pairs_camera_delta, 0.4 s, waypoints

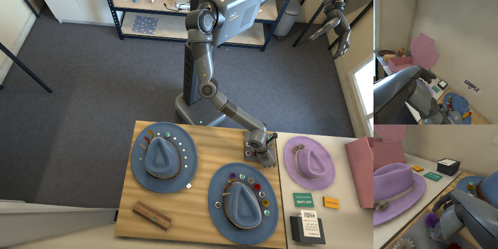R 469 195 1115, 42 15 89, 26 93 -28, 24, tips 17 18 124, 26 75 125, 6 43 75, -13 40 67. L 543 -308 774, -57 80 20, -78 -60 17, 96, tips 17 13 122, 29 -106 123, 6 -107 125, -18 -107 121. Base. Camera 1963, 4 -39 -92

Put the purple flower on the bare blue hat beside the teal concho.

R: position x=+2 y=+3 z=+7 rotation rx=-0.1 ry=+0.0 rz=+0.0 grip=-3 thumb thumb_x=+0 thumb_y=+4 thumb_z=+0 index index_x=+0 index_y=-2 index_z=+0 middle middle_x=+0 middle_y=+0 middle_z=+0 ring ring_x=+0 ring_y=+0 ring_z=-1 | L: position x=-1 y=-1 z=+0 rotation rx=+0.0 ry=+0.1 rz=+0.0 | base forward=-1 left=+0 turn_left=+0.0
